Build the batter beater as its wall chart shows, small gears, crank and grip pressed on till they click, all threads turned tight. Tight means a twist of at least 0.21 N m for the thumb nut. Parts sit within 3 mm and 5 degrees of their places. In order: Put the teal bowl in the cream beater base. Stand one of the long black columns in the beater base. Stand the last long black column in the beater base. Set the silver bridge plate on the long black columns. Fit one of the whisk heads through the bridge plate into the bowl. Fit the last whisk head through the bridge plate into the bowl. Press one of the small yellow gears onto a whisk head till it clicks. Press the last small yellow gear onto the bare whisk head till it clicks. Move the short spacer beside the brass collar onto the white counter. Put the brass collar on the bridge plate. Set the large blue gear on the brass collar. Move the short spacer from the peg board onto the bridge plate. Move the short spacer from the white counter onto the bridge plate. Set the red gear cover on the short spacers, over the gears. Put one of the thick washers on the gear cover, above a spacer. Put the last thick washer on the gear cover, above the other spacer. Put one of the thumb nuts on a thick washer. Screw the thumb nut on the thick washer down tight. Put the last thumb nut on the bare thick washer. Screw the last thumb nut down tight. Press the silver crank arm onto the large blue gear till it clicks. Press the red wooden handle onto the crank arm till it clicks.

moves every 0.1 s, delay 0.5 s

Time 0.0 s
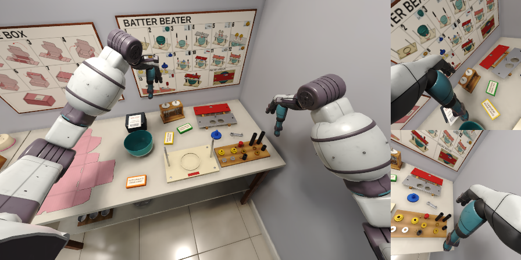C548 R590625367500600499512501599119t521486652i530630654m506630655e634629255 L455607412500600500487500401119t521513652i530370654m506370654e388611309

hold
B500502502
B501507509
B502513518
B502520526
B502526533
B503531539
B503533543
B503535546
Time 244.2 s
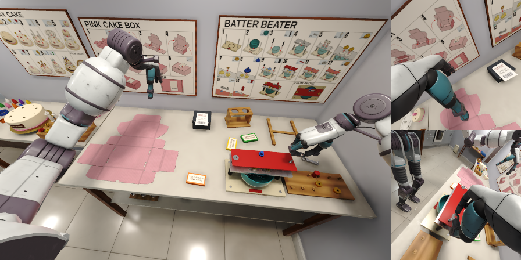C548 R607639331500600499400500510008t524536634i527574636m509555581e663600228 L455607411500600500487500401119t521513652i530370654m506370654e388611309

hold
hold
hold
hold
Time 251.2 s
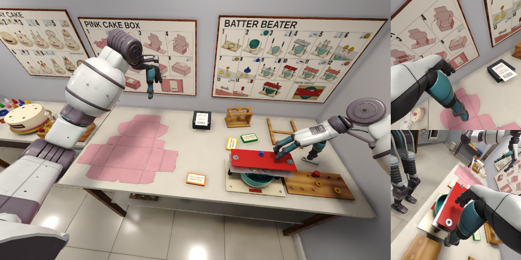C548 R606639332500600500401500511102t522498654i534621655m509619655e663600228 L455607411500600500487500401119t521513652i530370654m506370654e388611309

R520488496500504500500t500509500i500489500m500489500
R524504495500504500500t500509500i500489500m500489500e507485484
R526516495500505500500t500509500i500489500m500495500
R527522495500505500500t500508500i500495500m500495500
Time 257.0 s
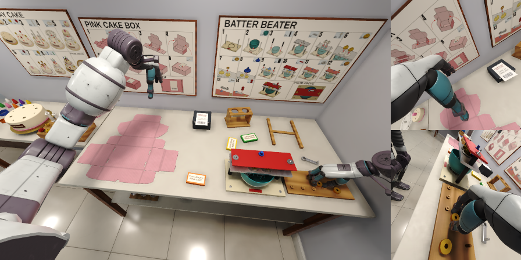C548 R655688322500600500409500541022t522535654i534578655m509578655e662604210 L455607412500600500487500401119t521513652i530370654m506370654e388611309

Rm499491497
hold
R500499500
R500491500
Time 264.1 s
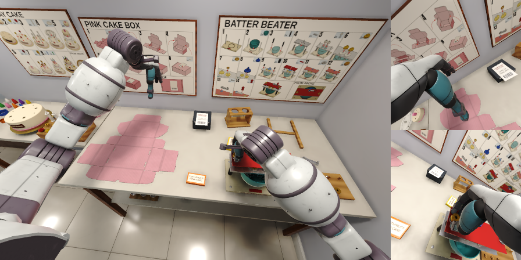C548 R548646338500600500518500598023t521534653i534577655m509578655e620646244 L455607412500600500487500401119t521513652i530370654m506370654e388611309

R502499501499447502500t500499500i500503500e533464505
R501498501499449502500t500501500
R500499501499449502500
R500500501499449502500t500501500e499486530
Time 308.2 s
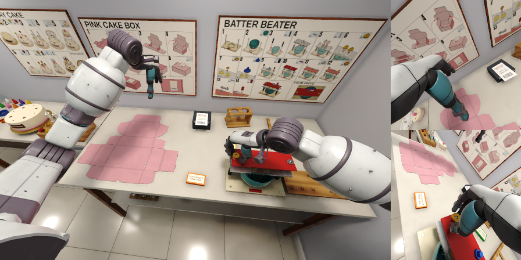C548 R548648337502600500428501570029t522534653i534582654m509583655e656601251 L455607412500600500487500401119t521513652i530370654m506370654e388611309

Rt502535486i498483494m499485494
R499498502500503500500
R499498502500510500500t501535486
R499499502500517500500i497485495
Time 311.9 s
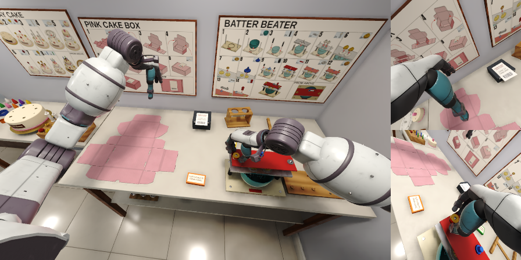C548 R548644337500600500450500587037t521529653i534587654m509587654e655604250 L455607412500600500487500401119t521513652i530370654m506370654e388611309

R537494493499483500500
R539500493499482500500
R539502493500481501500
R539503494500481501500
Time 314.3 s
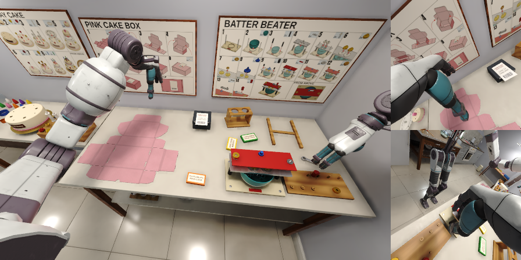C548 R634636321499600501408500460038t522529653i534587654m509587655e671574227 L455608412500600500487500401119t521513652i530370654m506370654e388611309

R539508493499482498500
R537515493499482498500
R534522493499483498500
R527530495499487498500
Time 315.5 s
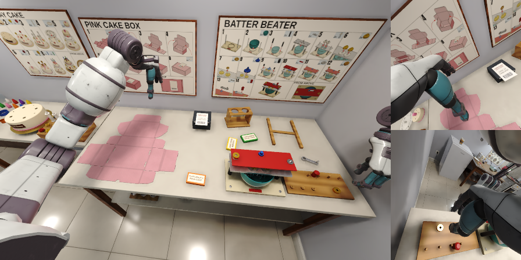C548 R671658313499600499449499414038t522529653i534587654m509587655e669581234 L455607411500600500487500401119t521513652i530370654m506370654e388611309

R500519499
R499513500
R500509500
hold
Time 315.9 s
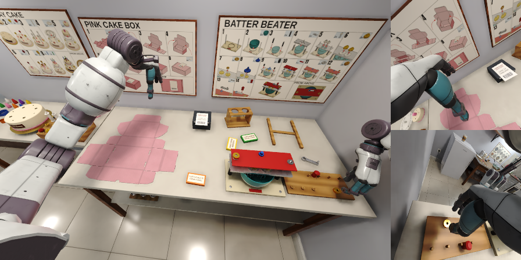C548 R671674314500600499449500414038t522529653i534587654m509587655e666587237 L455607412500600500487500401119t521513652i530370654m506370654e388611309

hold
hold
R500500500e501495501
Re503489503
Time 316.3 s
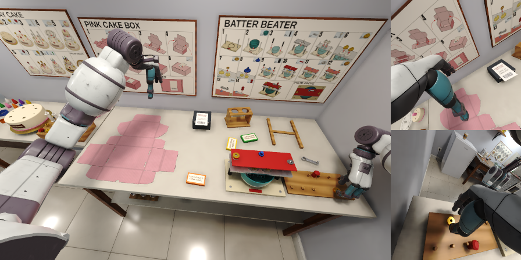C548 R671680314500600500449500414038t522529653i534587654m509587655e665590238 L455607412500600500487500401119t521513652i530370654m506370654e388611309

Re504486505
Re503486505
Re503486505
Re503486505
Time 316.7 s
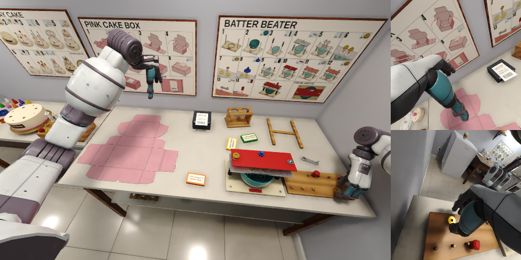C548 R672681314501600500449500414038t522529653i534587654m509587655e665589238 L455607412500600500487500401119t521513652i530370654m506370654e388611309

R499501499500500501500e502487505
Re502487505
Re502487506
Re502488506
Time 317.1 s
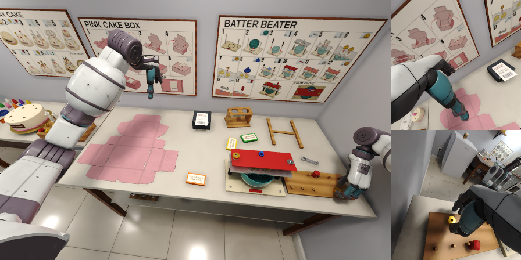C548 R672681314501600500449500414038t522529653i534587654m509587655e667583240 L455607412500600500487500401119t521513652i530370654m506370654e388611309

Re501488506
Re501488506
hold
hold
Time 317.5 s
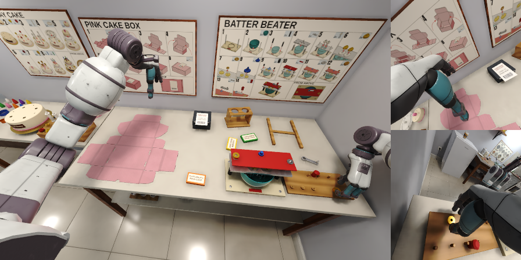C548 R672681314500600500449500414038t522529653i534587654m509587655e667578242 L455607412500600500487500401119t521513652i530370654m506370654e388611309

hold
hold
hold
R500501500
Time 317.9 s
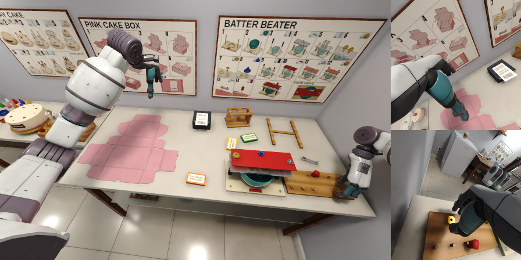C548 R672681314500600500449500414038t522529653i534587654m509587655e668574244 L455607412500600500487500401119t521513652i530370654m506370654e388611309

R502505501
R503511501
R502514501
R501513501
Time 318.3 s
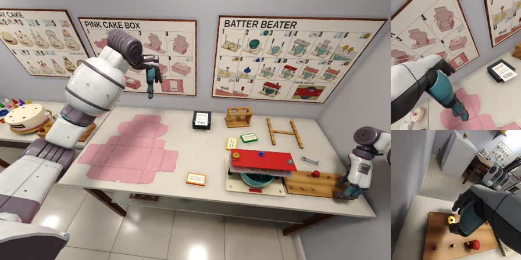C548 R671681314500600500449500414038t522529653i534587654m509587655e668574244 L455607412500600500487500401119t521513652i530370654m506370654e388611309

R500509500
R500506500
hold
hold
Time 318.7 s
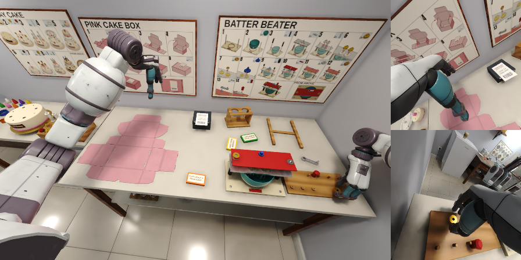C548 R672685314500600500449500414038t522529653i534587654m509587655e667576246 L455607412500600500487500401119t521513652i530370654m506370654e388611309

hold
hold
R500500499t500502500i500499500m500498500
Rt500505500i500496500m500495500
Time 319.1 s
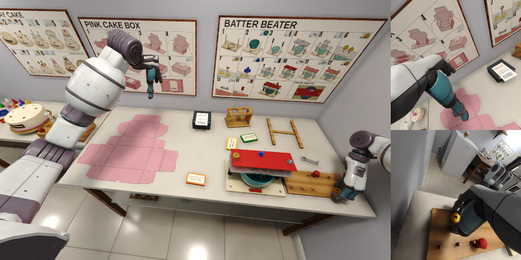C548 R672688314500600500449500414038t522529653i534587654m509587655e666577247 L455607412500600500487500401119t521513652i530370654m506370654e388611309

hold
Rt500504500i500496500m500495500
Rt500504500i500496500m500495500
Rt500504500i500496500m500495500
Rt500504500i500496500m500495500
Rt500499500i500496500m501500500
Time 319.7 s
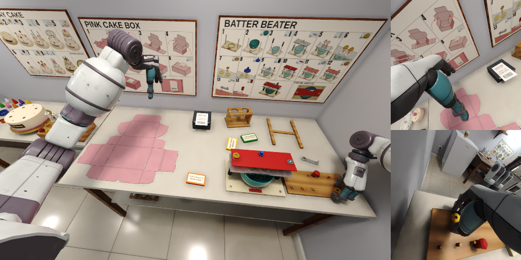C548 R672687314500600500449500414032t522532653i534585654m509584655e666577246 L455607412500600500487500401119t521513652i530370654m506370654e388611309

Ri500496500
Rt500506499i500499500m500497499
Rt501513497i499498499m499493498
Rt501515496i499497498m499492497
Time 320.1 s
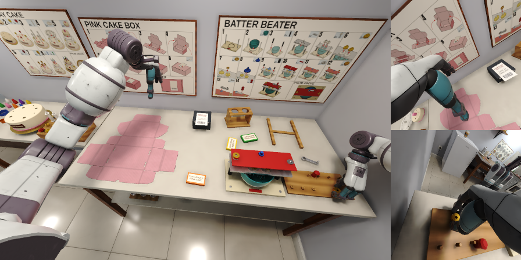C548 R672687314500600500449500414023t522536653i534580654m509579655e666577246 L455607412500600500487500401119t521513652i530370654m506370654e388611309

Ri499495498
hold
hold
R499491500
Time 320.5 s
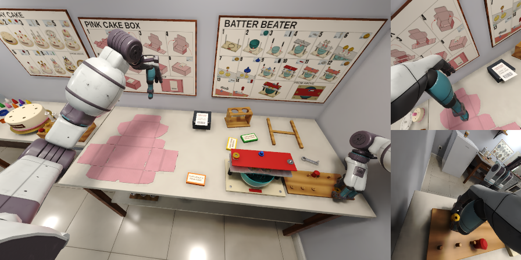C548 R672687314500600500449500414022t522536654i534578655m509579655e667577246 L455607412500600500487500401119t521513652i530370654m506370654e388611309

R496482501500501500500
R487473503500505500500
R476469506500509500500t499512497i499494499m500492497e505486492
R466466509500513500500t499514497m500491497e505485492
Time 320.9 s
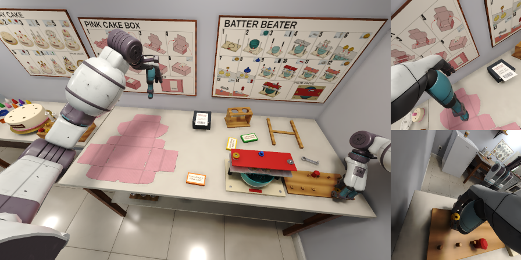C548 R672688314500600500449500414020t523538653i534579654m509578655e666577246 L455607412500600500487500401119t521513652i530370654m506370654e388611309

R460465510500516501500t500516495i499493498e505487491
R457465510500517501500t500517495i499493498m500490496e504489491
R457464511500517501500e504490492
R457463512500517502500e503490493
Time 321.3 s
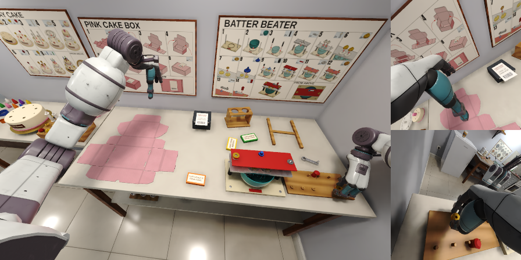C548 R668679315500600500445500416020t523538653i534579654m509578655e668573243 L455607412500600500487500401119t521513652i530370654m506370654e388611309

R457465511500517502500
R457464511500517501500
R457464511500517501500
R457464511500517502500
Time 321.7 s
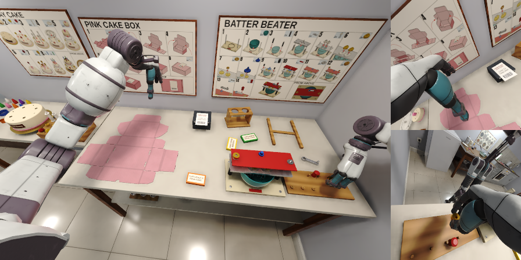C548 R652665319502600500428502431019t523539653i534578654m509578655e670567239 L455607412500600500487500401119t521513652i530370654m506370654e388611309

R457464511500517502500
R456467511500517502500
R457472511501517502500e501492501
R466490509501514501500
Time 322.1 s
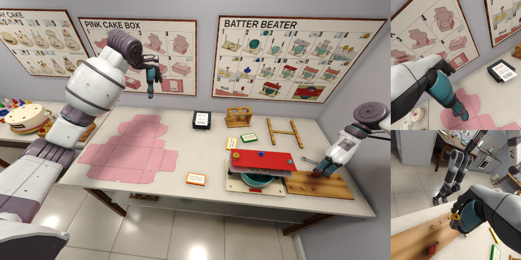C548 R634650324502600500413502450019t523539653i534578654m509578655e671564237 L455607412500600500487500401119t521513652i530370654m506370654e388611309

R476509506500510501500
R488518504
R496518502
R499514501
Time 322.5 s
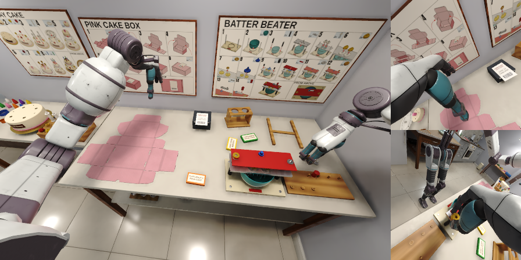C548 R616635329501600500404501473019t523539653i534578654m509578655e672561237 L455607412500600500487500401119t521513652i530370654m506370654e388611309

R499509500
R500504499
R500502499
hold
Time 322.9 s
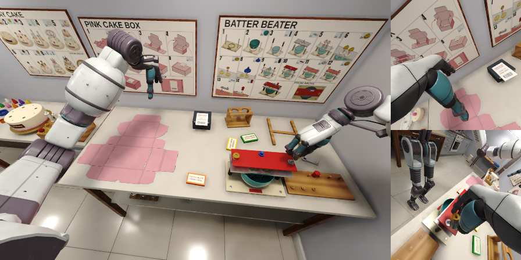C548 R607638331501600499401501485019t523539653i534578654m509578655e671563238 L455607411500600500487500401119t521513652i530370654m506370654e388611309

hold
hold
hold
hold
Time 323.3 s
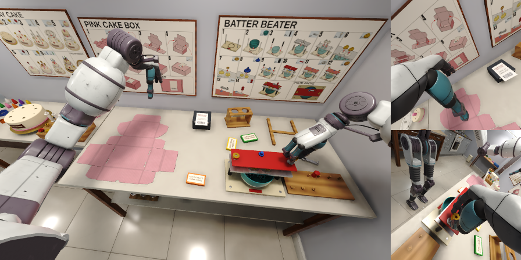C548 R607641331500600500401500485019t523539653i534578654m509578655e671563238 L455607411500600500487500401119t521513652i530370654m506370654e388611309

R500502500501501502500
R501505500501501503500
R501508499501500502500
R501508500
R500507500
R500505500
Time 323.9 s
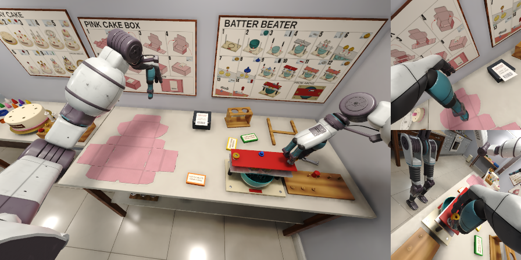C548 R607642331499600500401499485019t523539653i534578654m509578655e671564238 L455607411500600500487500401119t521513652i530370654m506370654e388611309

R500503500
hold
hold
Rt499516495
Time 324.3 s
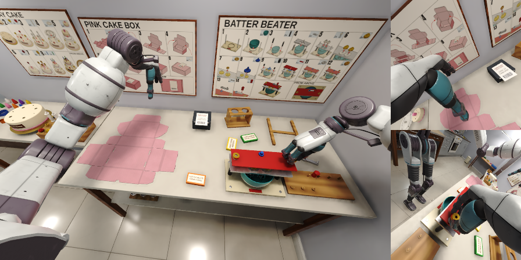C548 R607645331497600501401498485019t523539653i534578654m509578655e671565237 L455607411500600500487500401119t521513652i530370654m506370654e388611309

hold
R499501500
R498502501499500498500
hold
R498500501499502498500
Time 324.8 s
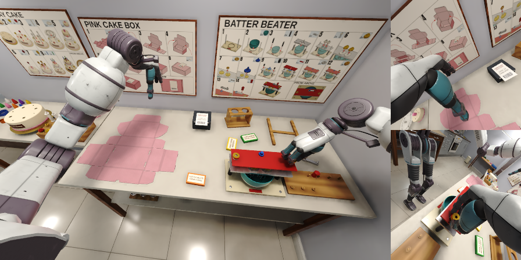C548 R607646331498600501401498485019t523539653i534578654m509578655e671565237 L455607411500600500487500401119t521513652i530370654m506370654e388611309

R498500501500512499500
R499500501500520500500t499513496i499495498m499493497
R499500500501514500500t499505499i500499500m500498500
R500500500501504500500t500501500i500501500m500501500
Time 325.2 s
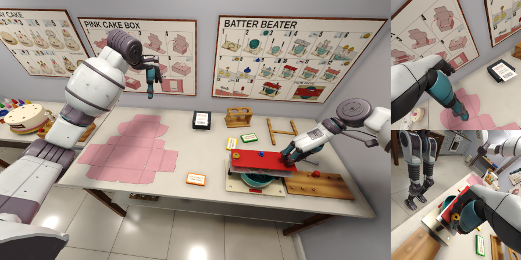C548 R607646331499600500401499485019t522538653i534578654m509577655e671565238 L454607411500600500487500401119t521513652i530370654m506370654e388611309

R499500501500498500500t501500500i500501500m500501500
R499501501500494500500t500500499i500501500m500501500
R499501501500478500500t499500500i500502500m500502500e495503521
R500500500500462500500t499498500i500504500m500504500
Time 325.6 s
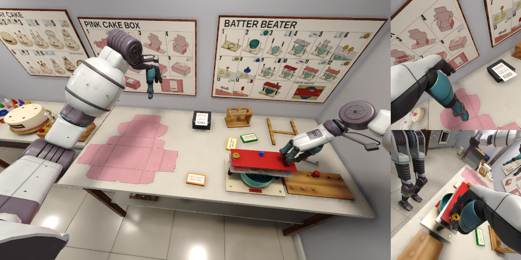C548 R607646331501600500400501504020t522537653i534577654m509577655e672564234 L455607411500600500487500401119t521513652i530370654m506370654e388611309

R500500501499454500500t499497500m500505500
R499501501498453499500t500497499m500503500
R499500501499452499500t500499500e484505543
R500499501499452498500t499503500i500499501m500498500
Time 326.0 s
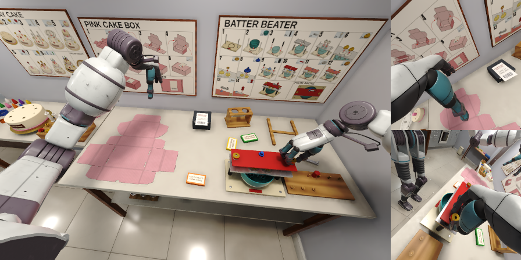C548 R607647331501600501400501490024t523535653i534579654m509579655e671565237 L455607411500600500487500401119t521513652i530370654m506370654e388611309

R500499500499452498500t499505500i500496500m500495499
R499500500499455498500t499505500i500495500m500495500
R500500500499472498500t499500500i500494500m500495500e491499518
R500500500499489499500t500501500i499500500m500501500
